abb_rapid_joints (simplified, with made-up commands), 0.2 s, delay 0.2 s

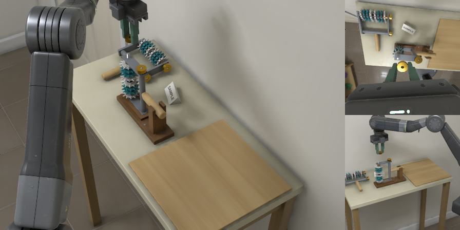R joints -30 51 36 0 93 -139, 673 273 262, 0 -1 -100, -20 -98 1, 28. Torso joints 492. Camera -207 -527 1102, 58 43 -70, 59 -80 0
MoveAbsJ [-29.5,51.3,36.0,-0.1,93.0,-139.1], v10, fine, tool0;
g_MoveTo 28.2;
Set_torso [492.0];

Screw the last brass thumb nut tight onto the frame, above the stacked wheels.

MoveAbsJ [-30.8,53.1,36.0,-0.1,90.8,-139.8], v50, fine, tool0;
g_MoveTo 18.4;
